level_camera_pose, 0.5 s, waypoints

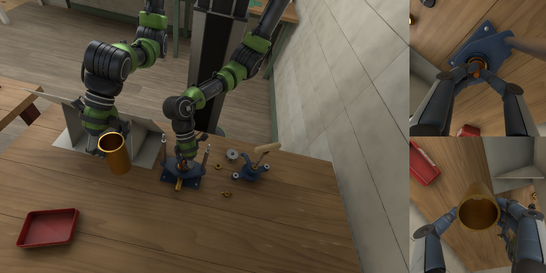R -199 493 325, 0 100 0, 39 0 92, 61, tips 0 -40 145, 12 38 146, -12 39 147. L 14 645 369, -2 100 4, 52 5 -85, 1, tips 0 11 145, 12 -7 147, -12 -7 146. Base. Camera 742, 11 79 61, 99 -14 0
R450623331500600500539500592061t500500500i500500500m500500500 L504661342498600504552505415001t500500500i500500500m500500500 B500500500

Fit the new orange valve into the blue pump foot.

R450623331500600500538500593046t500527494i500477496m500477495 L504663343501600507552506415000t500497499i500503498m500502499
